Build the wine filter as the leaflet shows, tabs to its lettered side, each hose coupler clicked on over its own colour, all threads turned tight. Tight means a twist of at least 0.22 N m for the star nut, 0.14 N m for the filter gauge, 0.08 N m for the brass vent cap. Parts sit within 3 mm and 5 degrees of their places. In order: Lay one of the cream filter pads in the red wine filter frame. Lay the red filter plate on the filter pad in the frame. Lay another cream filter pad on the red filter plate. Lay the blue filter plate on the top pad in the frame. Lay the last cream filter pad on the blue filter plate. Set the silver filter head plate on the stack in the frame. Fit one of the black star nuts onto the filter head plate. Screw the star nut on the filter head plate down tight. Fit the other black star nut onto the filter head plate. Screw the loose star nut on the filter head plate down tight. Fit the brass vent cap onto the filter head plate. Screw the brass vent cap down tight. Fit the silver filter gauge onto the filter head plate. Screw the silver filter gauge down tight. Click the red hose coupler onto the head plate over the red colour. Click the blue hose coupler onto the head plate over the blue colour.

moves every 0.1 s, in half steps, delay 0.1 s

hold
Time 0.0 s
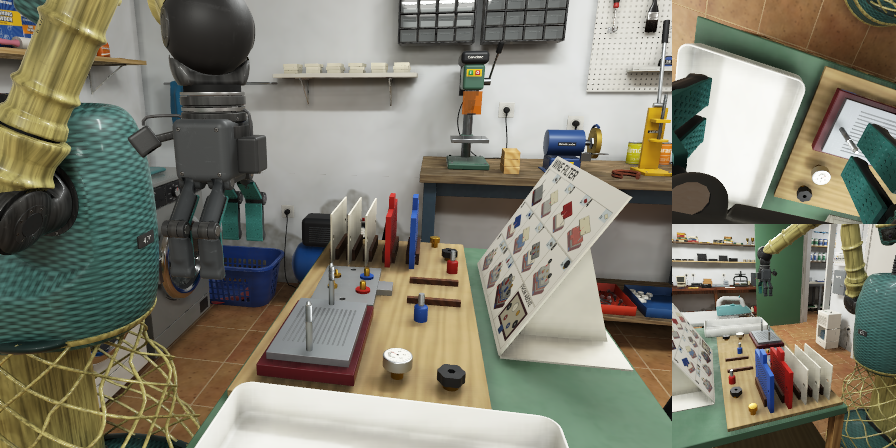C516 R470542374500600501518499598112e414434467

Re491494492
Re478488479
hold
Re489494492
hold
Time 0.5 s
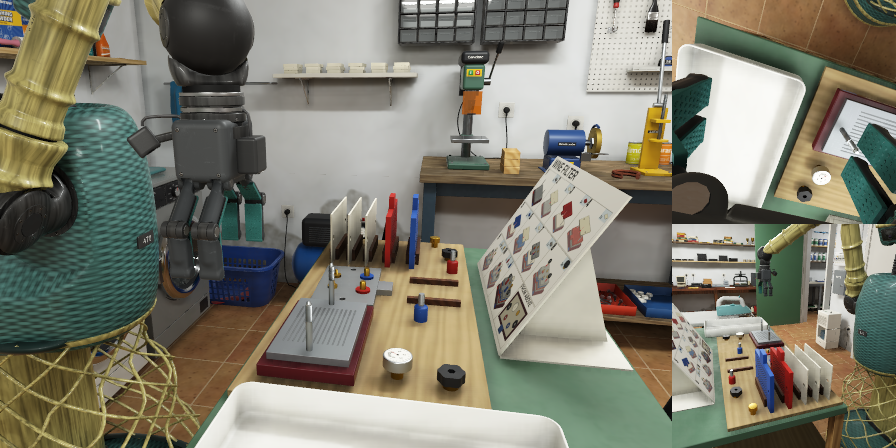C516 R470542373500600501518499598112e411433465

hold
hold
B498500501
B489500505
R499498501 B478500511
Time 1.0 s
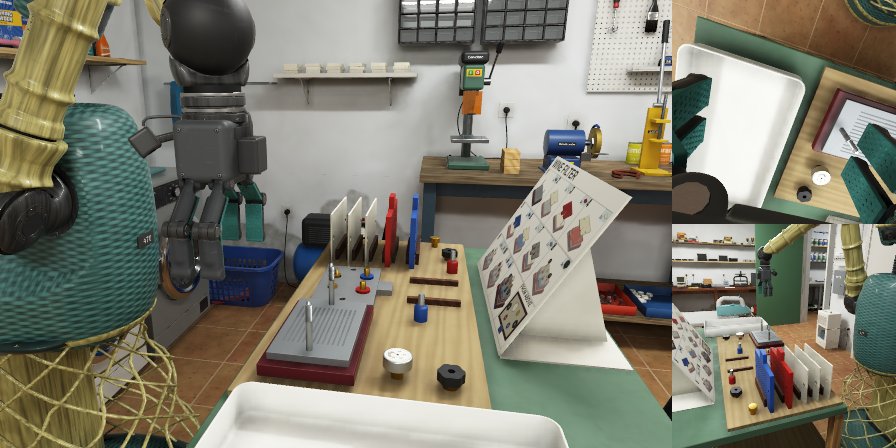C516 R470543374500600501518499598112e410432464

B473500514
B480500511
hold
hold
hold
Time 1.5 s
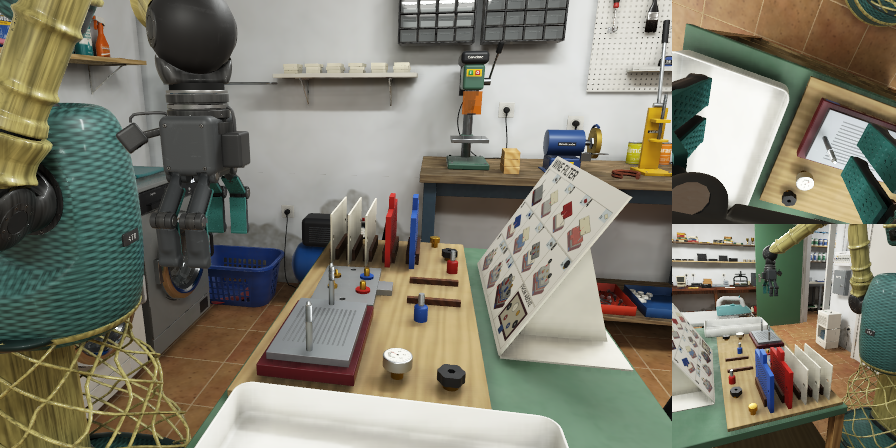C516 R465542380500600500515499599112e402432468

hold
R497496503
hold
hold
hold
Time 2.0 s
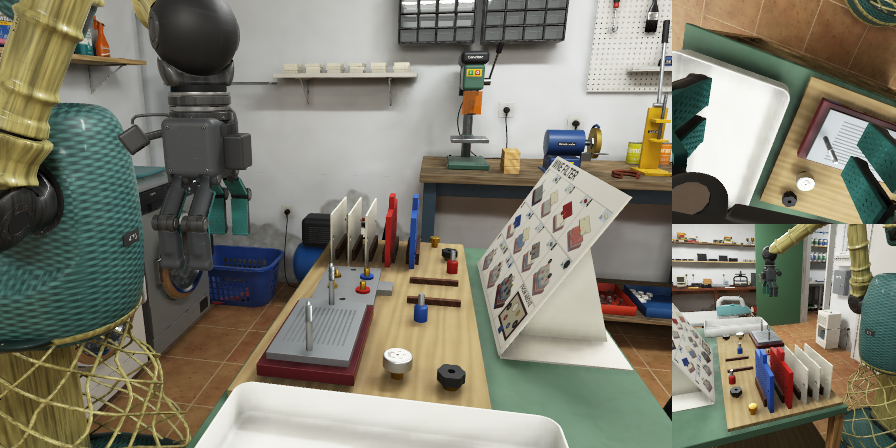C516 R465543380500600501515499599112e402432468

hold
hold
hold
hold
hold
Re504492496
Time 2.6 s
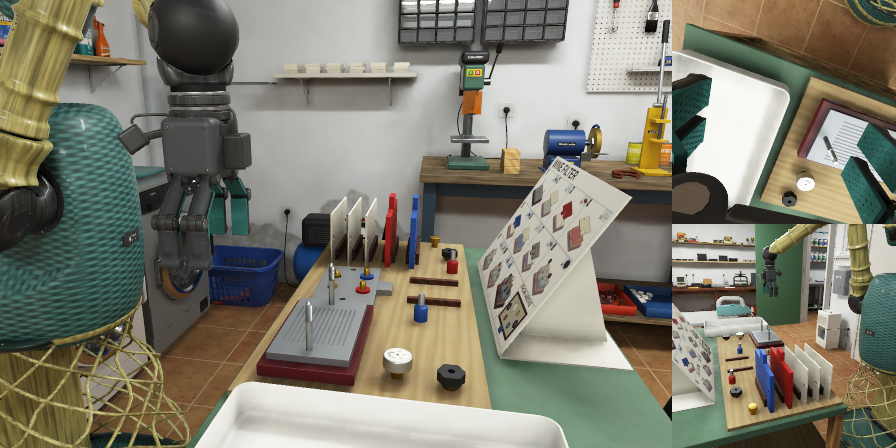C516 R465542380500600501515499599112e402432468

Re507486496
Re508484494
R499502501e508486494
Re507482493
Re508480491
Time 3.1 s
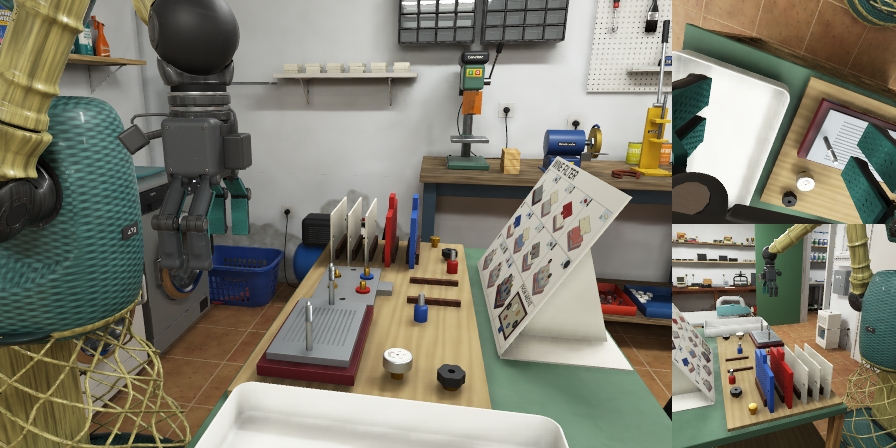C516 R465543379500600501515499599112e404429467

Re510478493
Re511476491
Re513474490
Re514472488
R499502501e515470487
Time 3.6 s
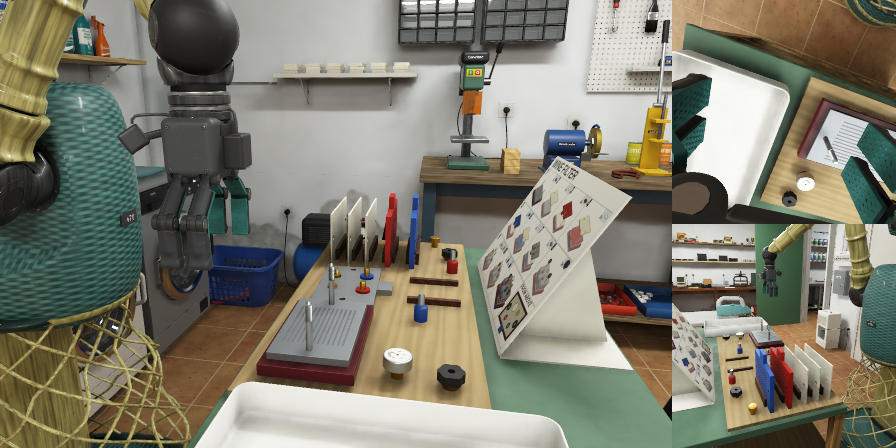C516 R465542379500600501515499599112e407423464

Re514468486
Re515468484
Re517468486
Re518468484
Re517468483
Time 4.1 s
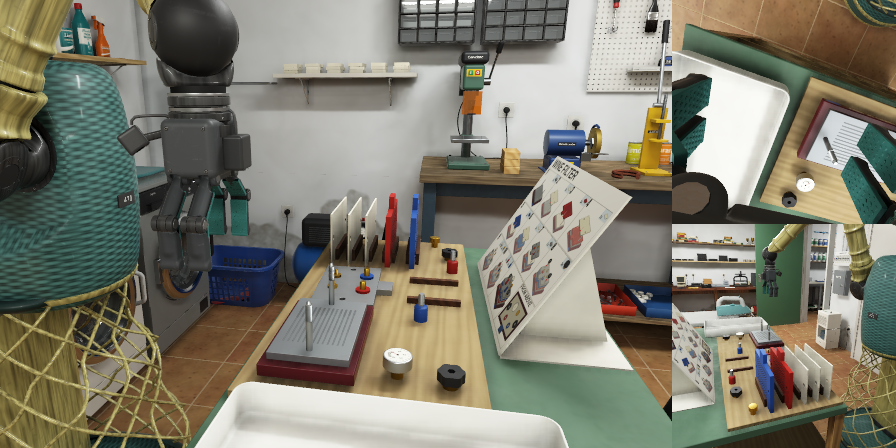C516 R465543379500600501515499599112e411415460

Re515468481
R500498503e515468481
Re518468481
Re518468481
Re518470479
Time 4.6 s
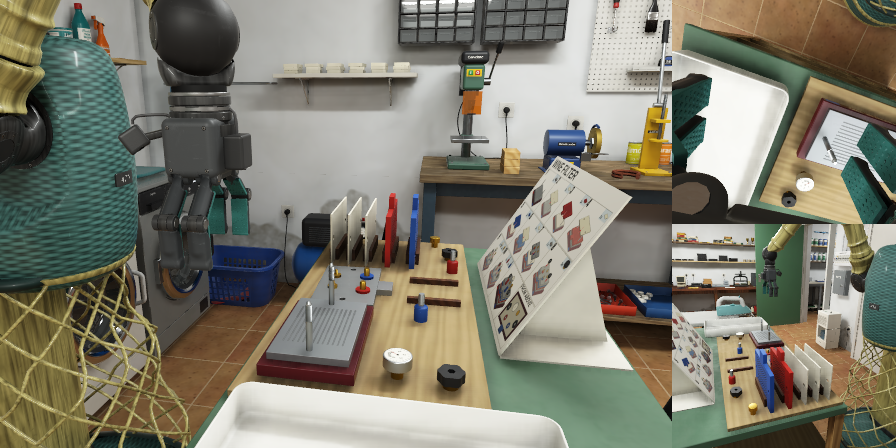C516 R465543380500600501515499599112e416406456

Re518470479
Re518470479
Re518470479
Re517472477
Re517472477
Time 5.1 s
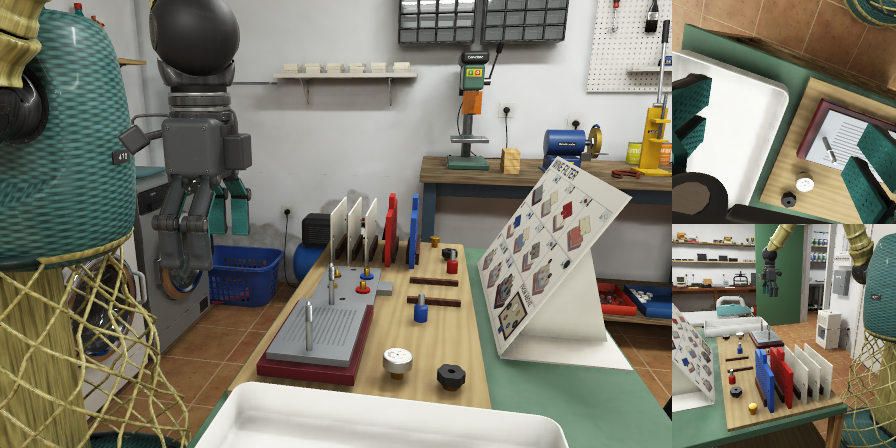C516 R465543380500600500515500599112e421398450

R499498501e517472477
Re518472476
Re518474476
Re518476476
Re518476476
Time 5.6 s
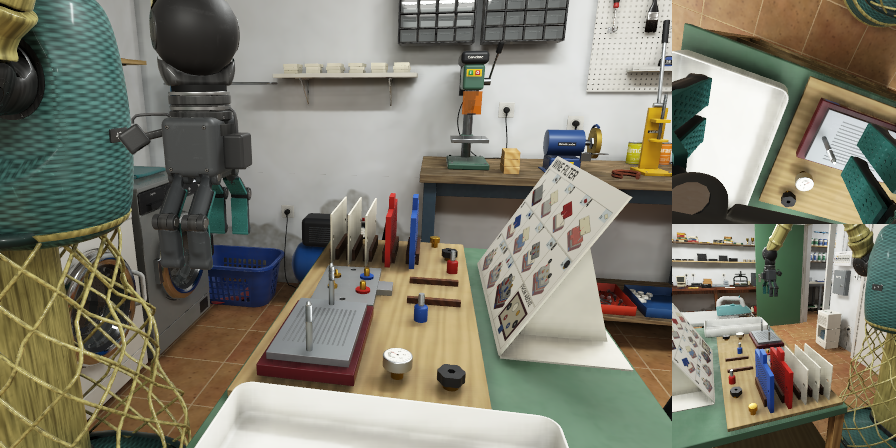C516 R465543380500600501515500599112e426391443

Re517476474
R499498501e517476474
Re515478476
Re511482480
Re511486483
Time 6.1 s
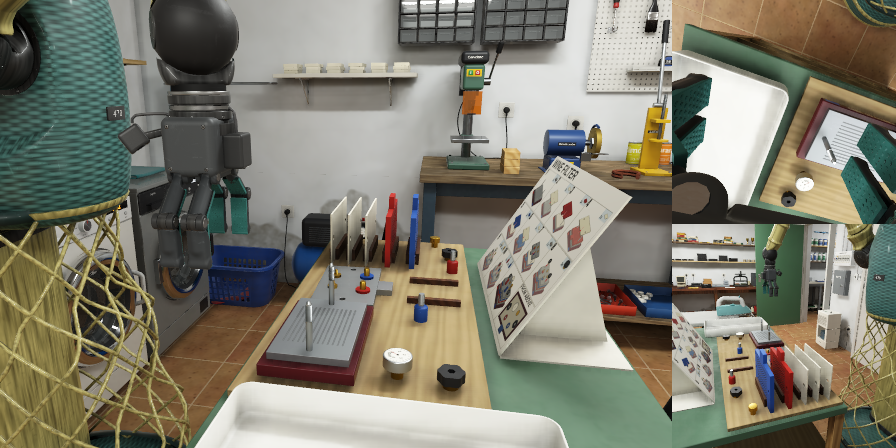C516 R465543380500600500515500599112e431385437

Re508488486
R501496501e507488487
Re505490489
hold
Re504494493
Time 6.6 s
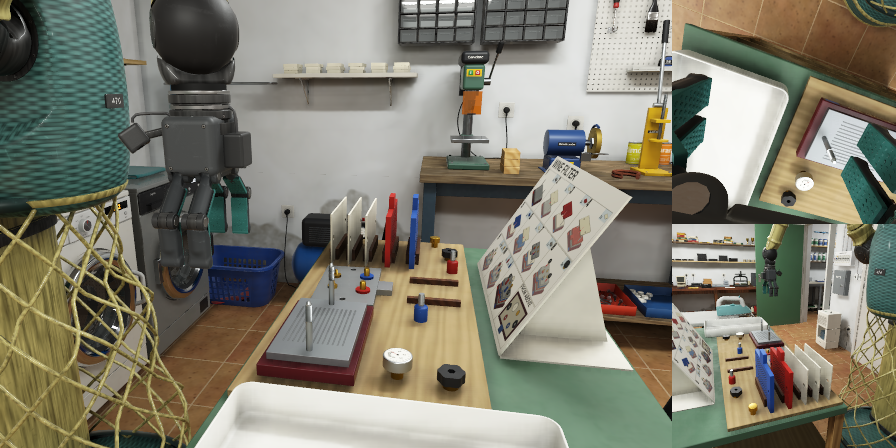C516 R465543380500600500515500599112e434382433

hold
hold
R499498501
hold
hold
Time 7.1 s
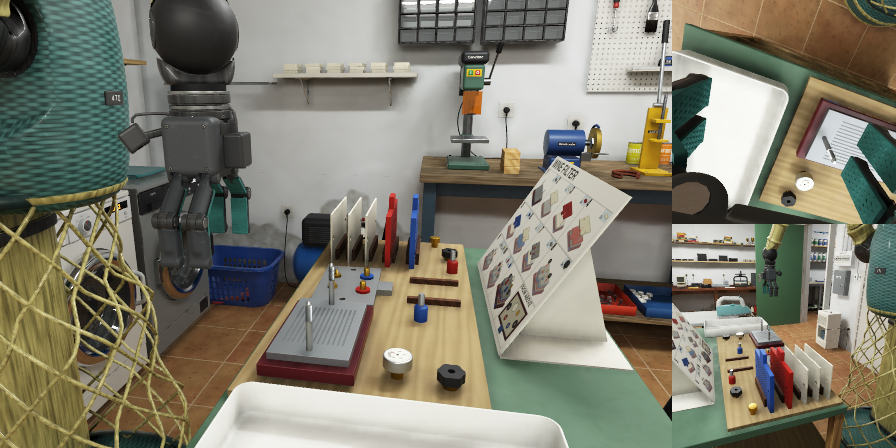C516 R465542379500600500515500599112e434381432

hold
R524506498493502493496
R554512494481504485487
R582518493473508476500
R606520497466510469490
R620516505461514462500
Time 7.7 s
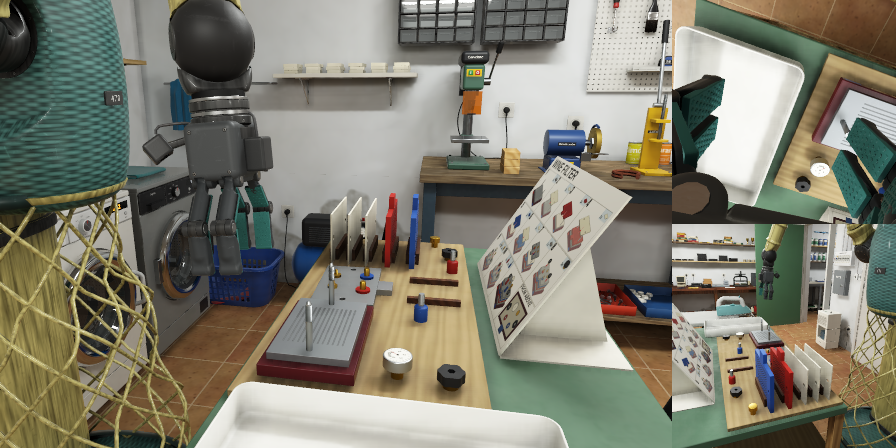C516 R475545378510599489519509598099e436383433

R623510516463518458490e522522486
R619502535465520455500e524524481
R614496552470522454492e528532491
R602494571477524455500e534536511
R588496588482526455494e539540532
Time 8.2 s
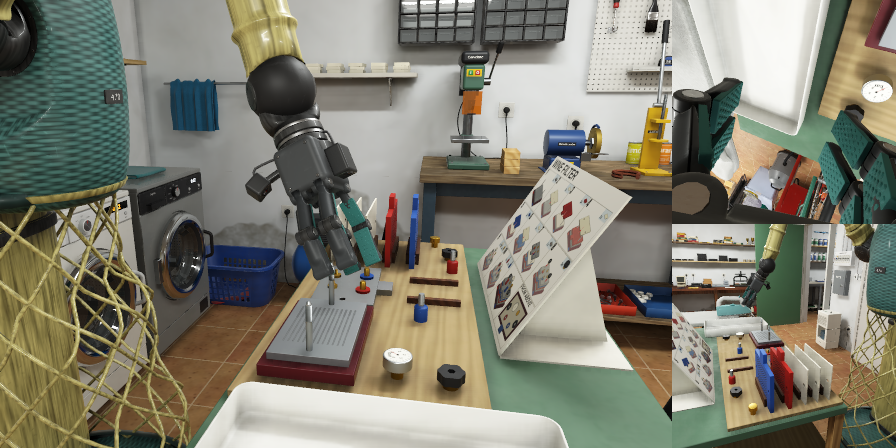C516 R507548385538581455542528586072e444390434

R572498604489526456500e542542552
R556504612495526459496
R541508618499524463500
R530512621502524466495
R519514621505524472500
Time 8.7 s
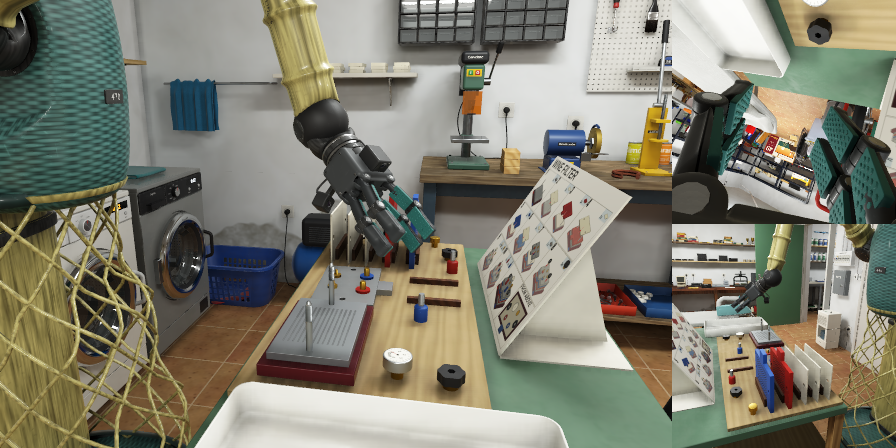C516 R524549412550560438570514570061e455401449

R506518623508524474496
R493518622511524480500
R484520620512522484496e516530512
R478520618514522488500e517530497
R473520614515522490495e513526518
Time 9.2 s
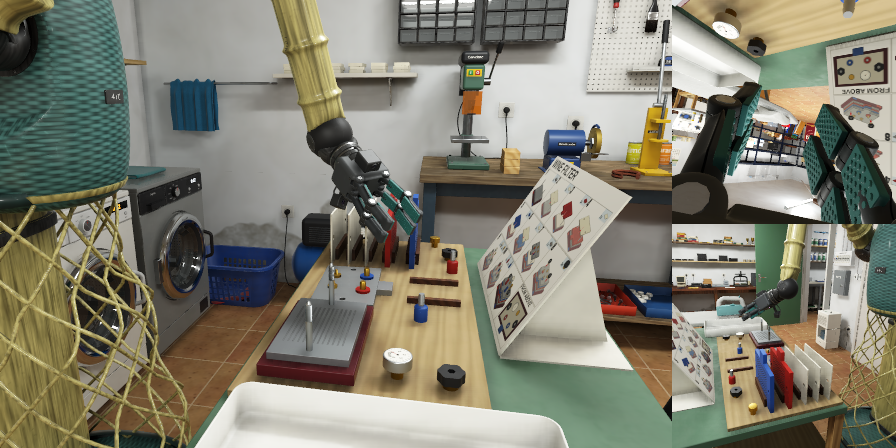C516 R525554445547555431585492552047e460410464

R466516615515522496500e512522517
R459510619517522500496e514526488
R457506617518520501500e513522493
R455506610520520503496
R455496610520520505500
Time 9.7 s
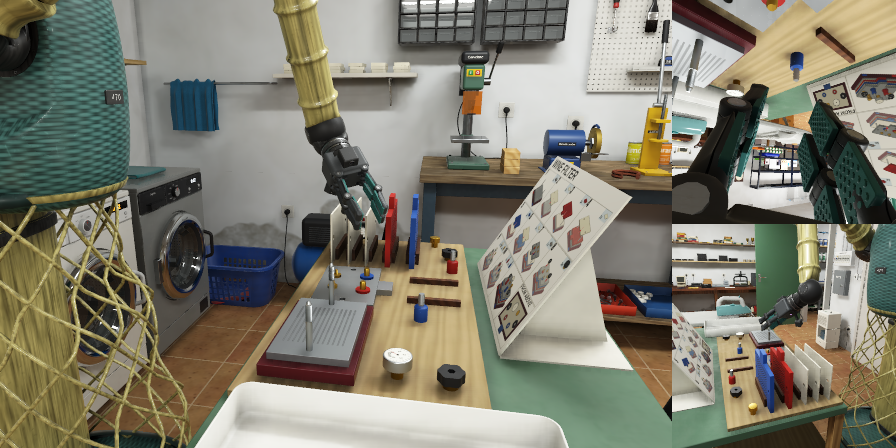C516 R515558477535564431593482531038e463416466

R452486612521518510496
R452476612523516511500
R454470608524516512497
R459470608531518514500
R471476611540520514500
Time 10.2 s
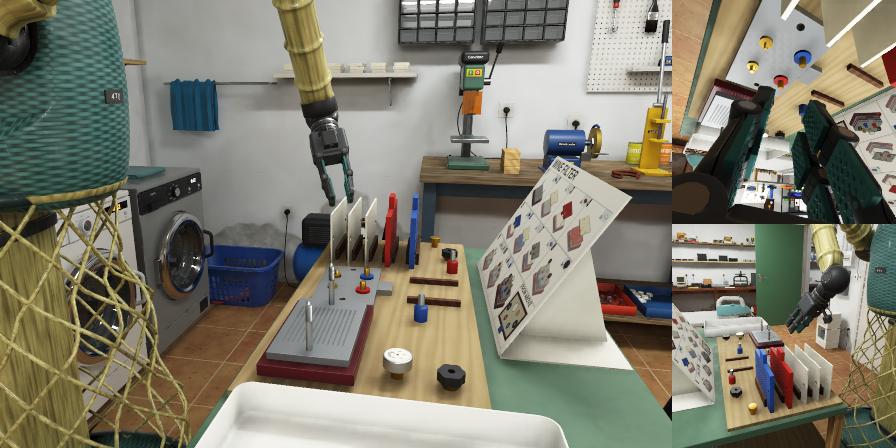C516 R503554505520577439598485513027e463416468

R496490605553520512500
R518504593564522509500
R532516576565522507500
R532524562558518503500e521560418
R522532541538512501500e515548453
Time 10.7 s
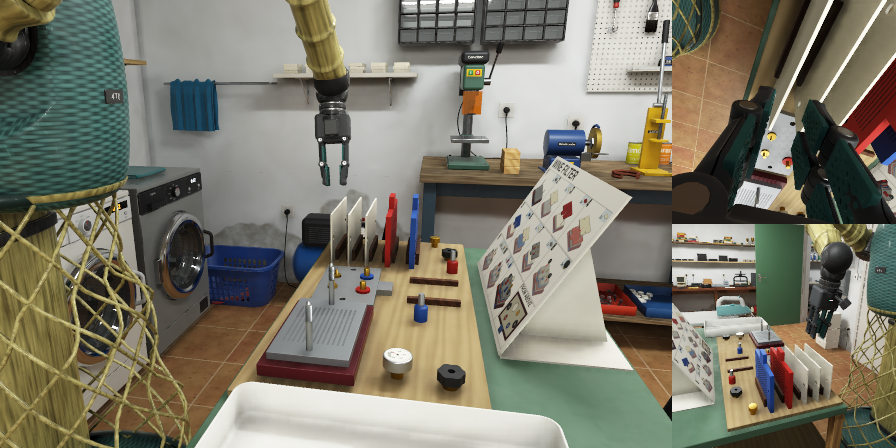C516 R500551533503597477599495489026e468426452

R509536520518506501500
R503524506
hold
hold
hold
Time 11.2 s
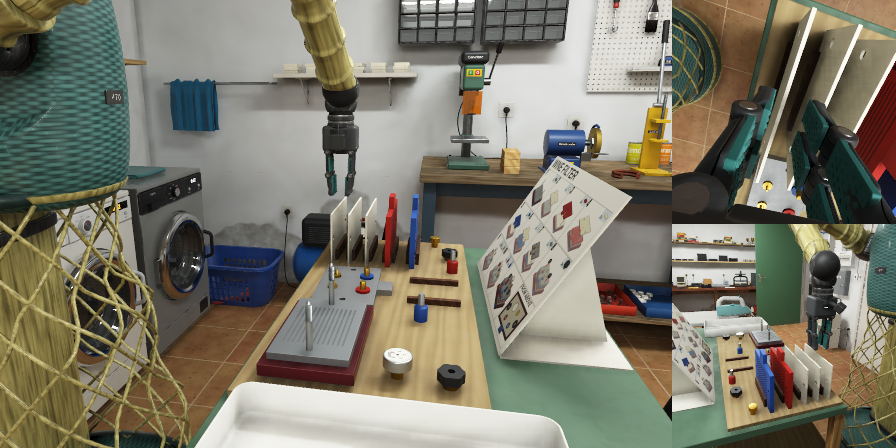C516 R504558541500600500598500481026e470433446

R499514499501500499500
R496530496
R496538496
R497536497500502500500
R497532497
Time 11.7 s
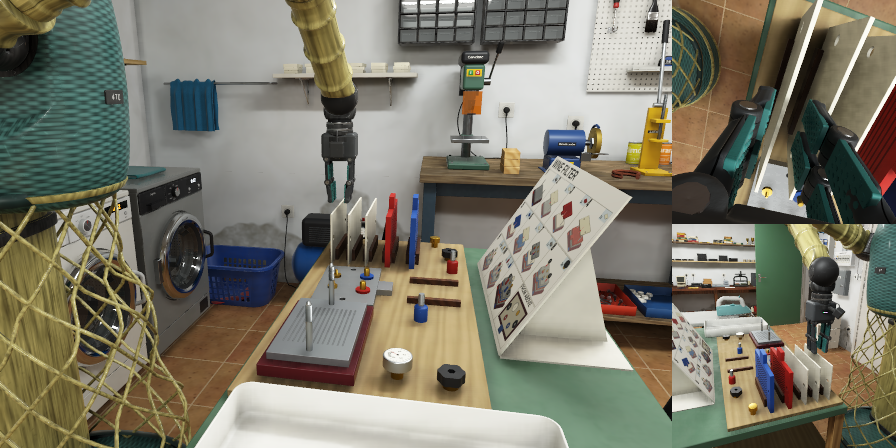C516 R503563540500600500598500481026e471436446

R499526499
R499516501
hold
hold
R500498500500500500473
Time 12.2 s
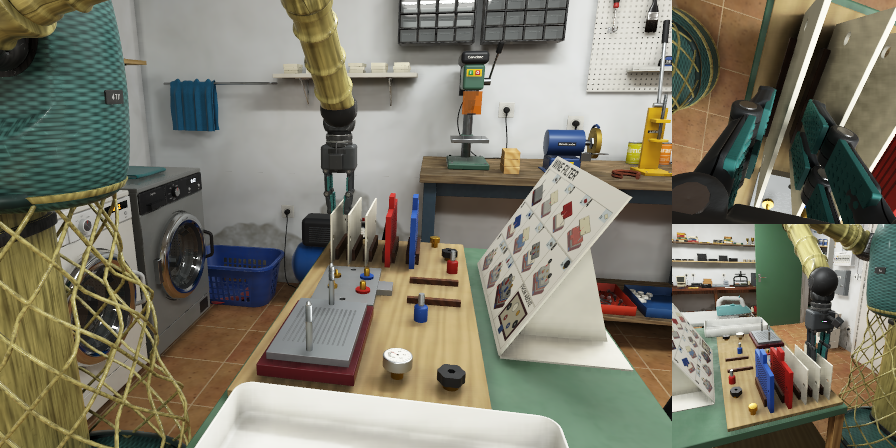C516 R503569539500600500598500480026e472440447

hold
hold
hold
hold
hold
R500476500
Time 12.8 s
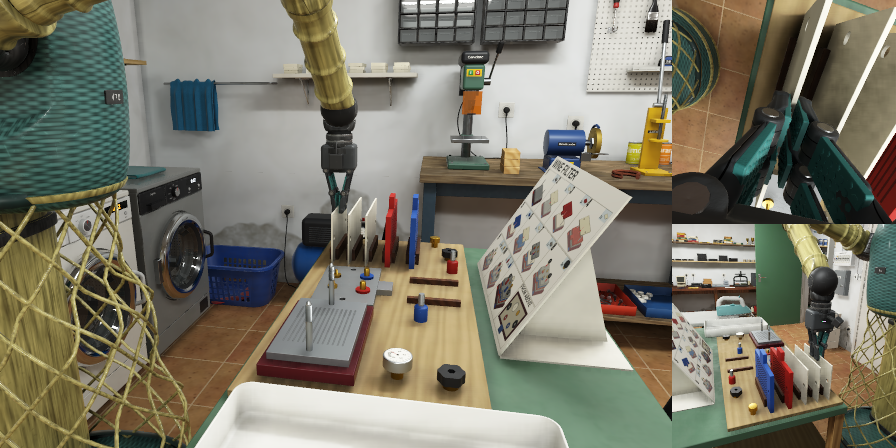C516 R503569539500600500598500480003e472440447

R497452494
R491442463
R483444428e473446433
R481450401
R478454387500500500500
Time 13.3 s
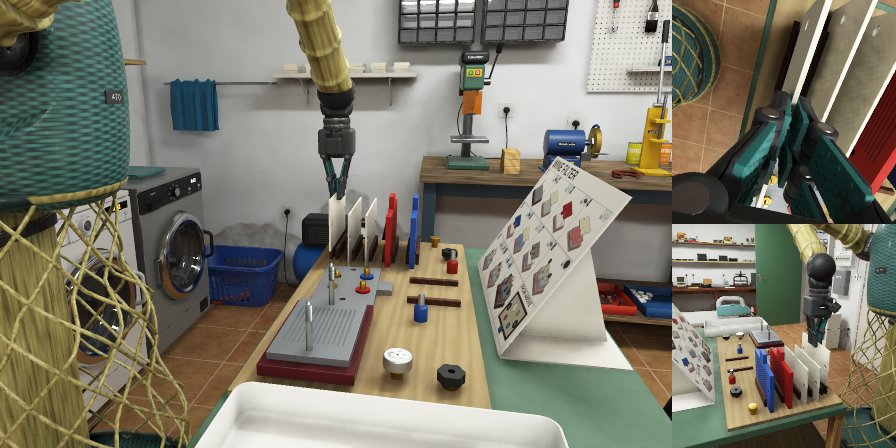C516 R501558532501600500598499480003e469430438

R476456382
R474456383500498500500
R476464387501498493500
R478474390505496483500
R484488407508492472500e434458413
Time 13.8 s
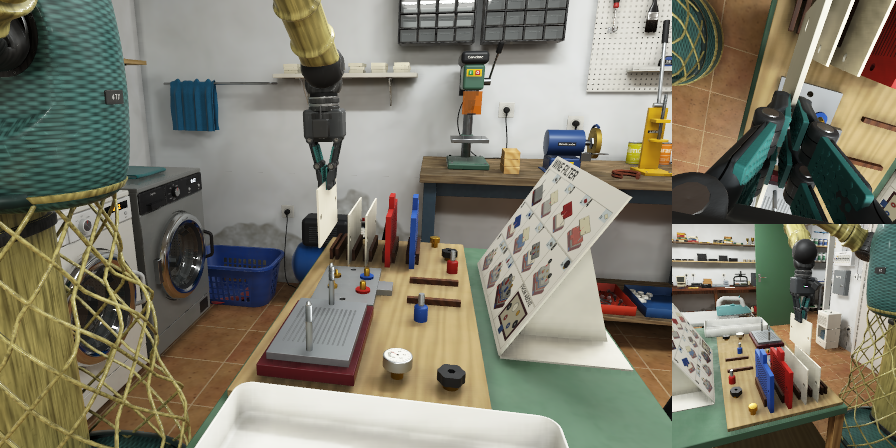C516 R495547501504600502598497481003e456419409

R486500422512492464500e437450442
R488506441512492462500
R489508456512490464500
R492510462512490464500
R495512462512492464500
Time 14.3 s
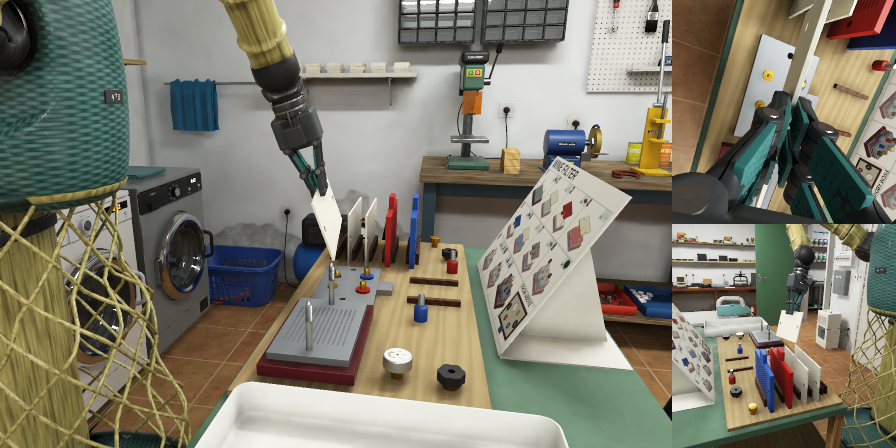C516 R492546481533593514594468487003e440411389

R495514459511494460500
R495514459511496457500
R494514458508496455500
R492516451502500452500
R492518445499506446500
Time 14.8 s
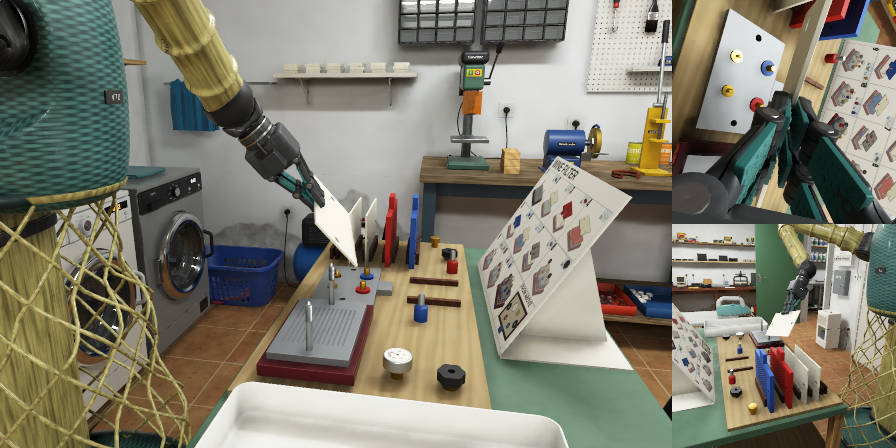C516 R490550470562574525578439488003e429438360

R491522441495512442500e452646437
R489524437489520442500e470634459
R488522435484528442500
R486522437481532445500
R483526434478534448500
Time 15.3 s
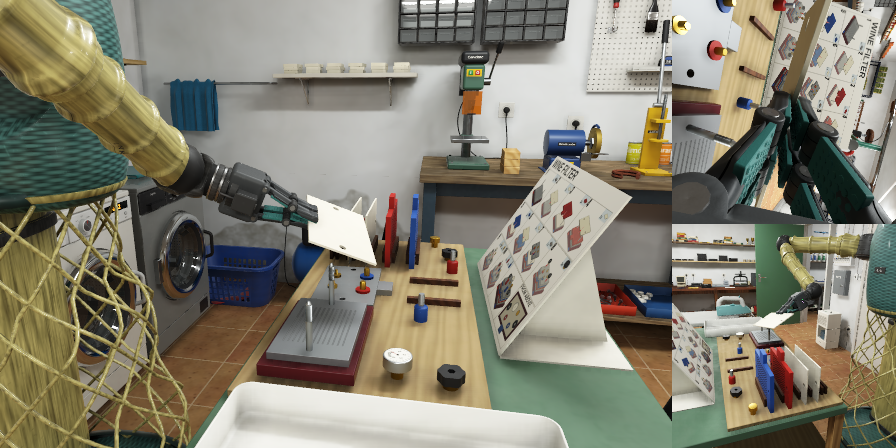C516 R487556454593536511537408488003e420471346

R480530425478534451500
R479534421484530462500
R479534421488522478500e476550490
R485530432493512490500e466522481
R488524449497506500500
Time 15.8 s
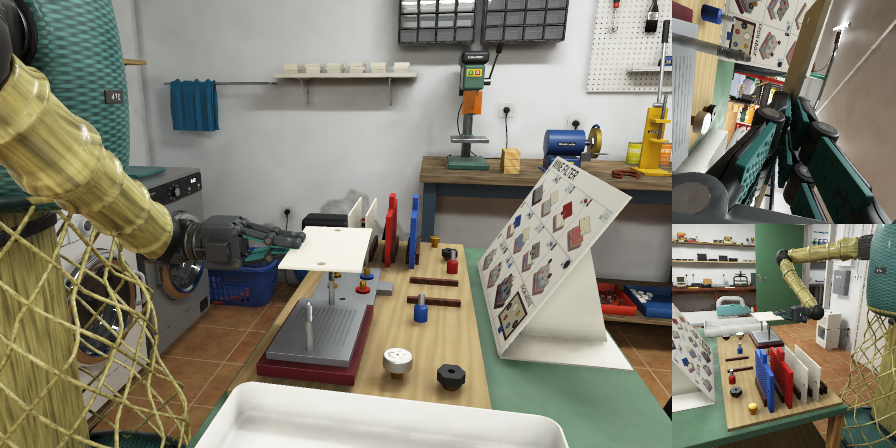C516 R482563434599500483499400499003e419491348

R494514472
hold
R501500499
hold
hold
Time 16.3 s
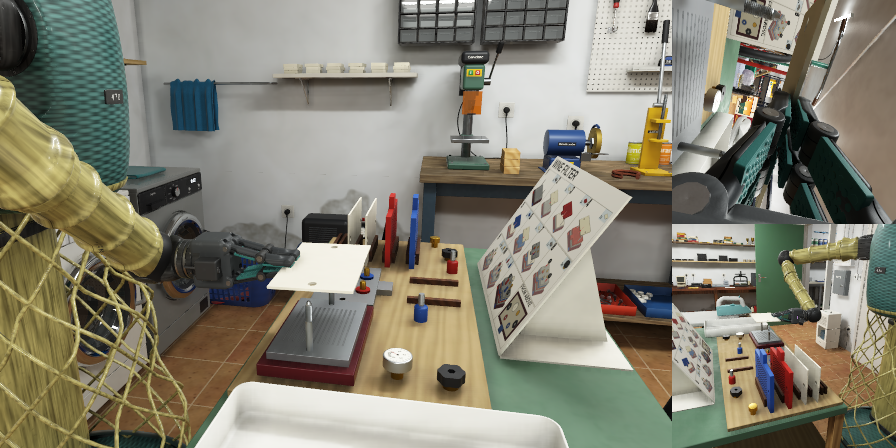C516 R481567427598499481499400500003e415491345

R496504501500500503500
R493510502499500507500
R493516502
R499520501499500504500
R501524501
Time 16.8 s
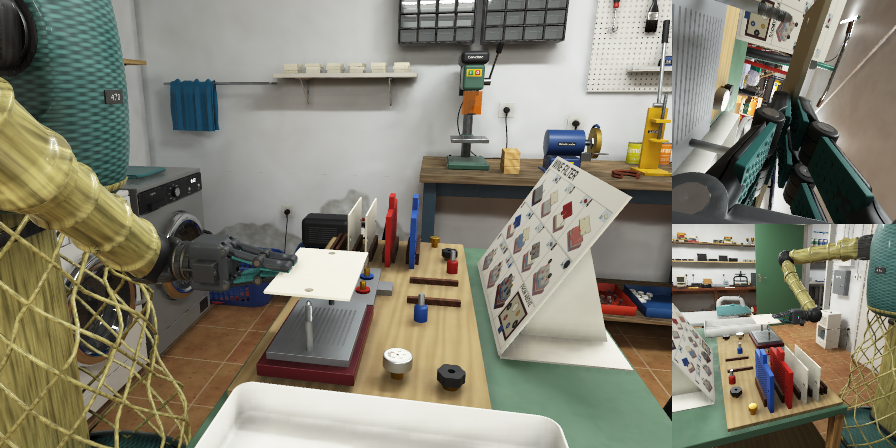C516 R479570427598503481503400500003e415491345

R501522501501500504500
R500522503497500509500
R500522503490500513500
R503526503489500517500
R503522503497500517500
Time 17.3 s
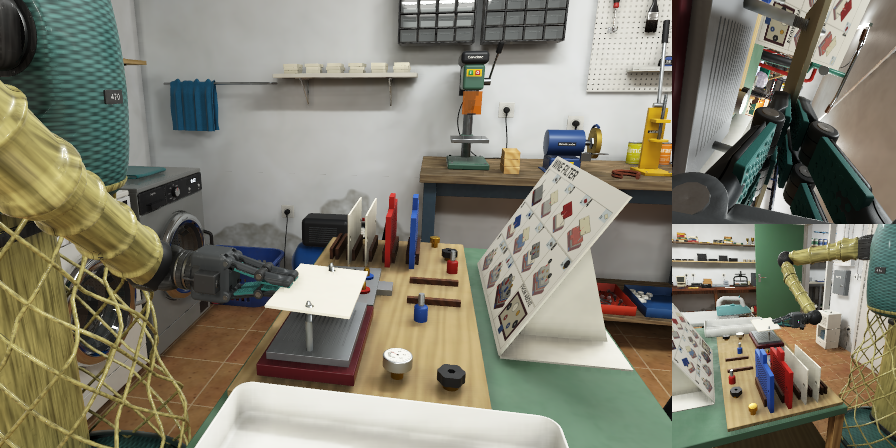C516 R480576427598509481510401505003e417493346

R503526500504500513500
R503530500510500507500
R503532500510500504500
R503530500510500504500
R503518500507500504500
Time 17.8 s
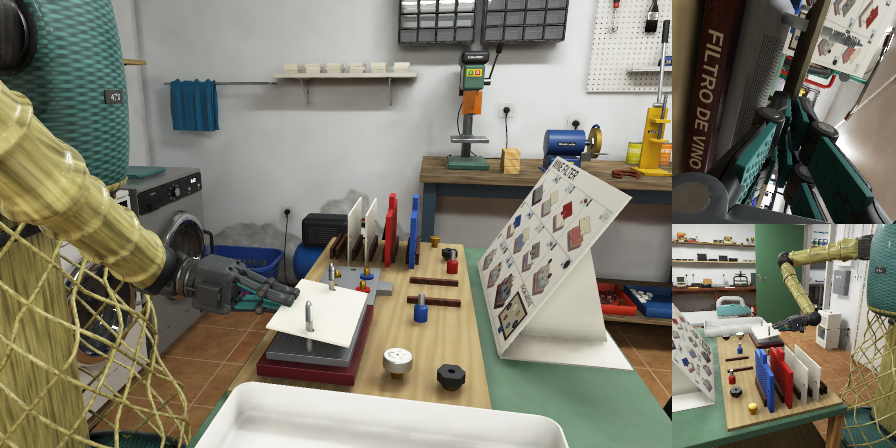C516 R480584427596518481518402499003e418494347

hold
hold
R503500500500500500510
R503500500500500500508
hold
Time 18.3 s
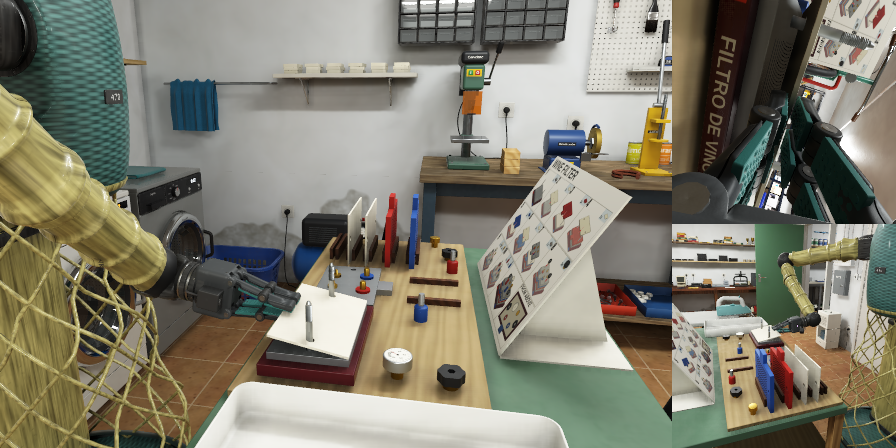C516 R480585427596520481520402497015e417495347

hold
hold
R485498504
R465498510
R472484529502500507500
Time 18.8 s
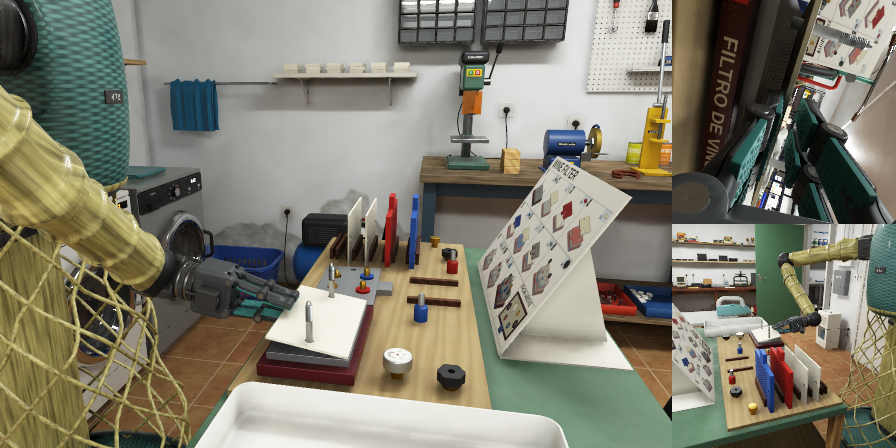C516 R478585427596520481520402497014e417495347

R499462552504500515500
R522448575507500524500
R534446583506500528505e547462526
R541448590506500534500
R548450597508500538509
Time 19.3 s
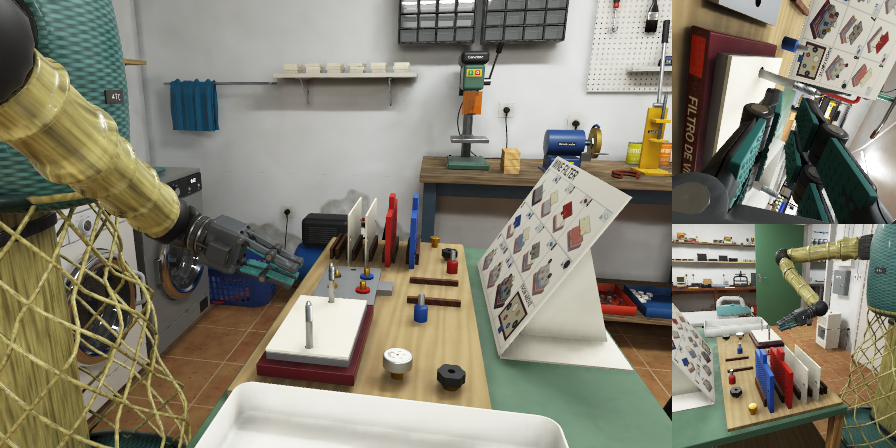C516 R480574444590539482538408492019e424489350

R554452602509498539500
R555454604508498541504
R554454602508500541500
R554454602509500542503
R555458604509500542500e558456570
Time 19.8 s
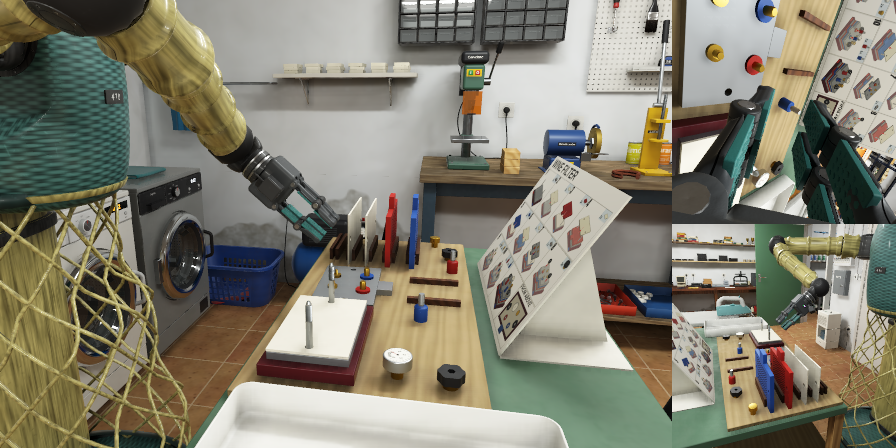C516 R495561472570570486569428486031e444473368

R558462604509498542500e553470574
R561470601508498541500e554474580
R565476599508500541500e554482585
R569482601509500539500e552500590
R572488601509498539503e550514593
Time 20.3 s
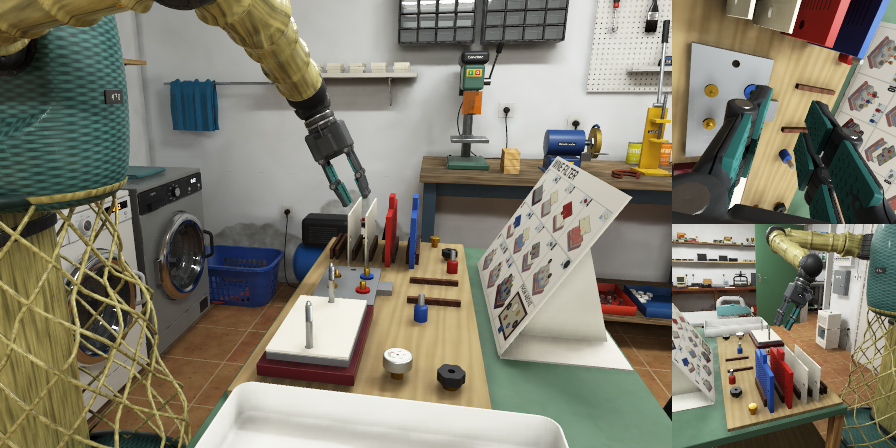C516 R512552500539592492590461482031e460464390

R572494598508498538500e547522598
R572498598509500537500e546532608
R566502589508500532500e543534605
R555508578506500525500e530534596
R539516557504500515500
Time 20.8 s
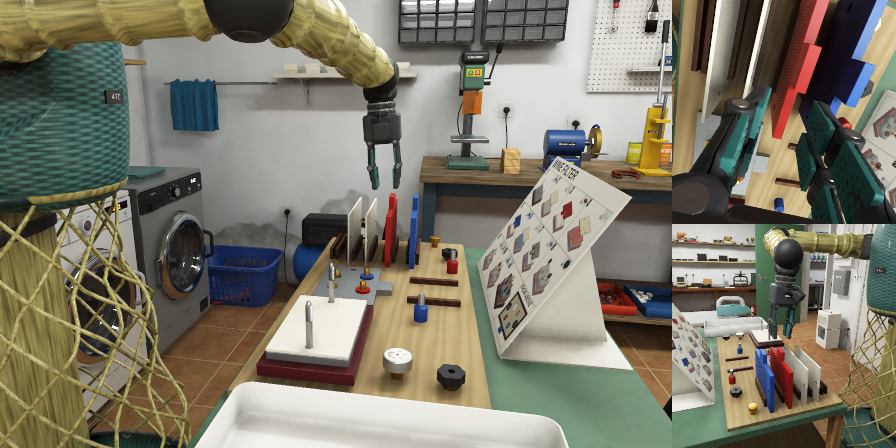C516 R530551526506600499598494481034e472470418

R520524536502500507500
R507522515
hold
hold
hold
